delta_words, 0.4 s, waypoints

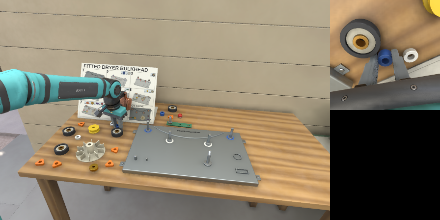R -219 579 821, 6 99 13, -90 0 44, 25. Camera 595, 2 50 86, 100 -4 0

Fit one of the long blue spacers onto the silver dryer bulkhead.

R up 16 close 25
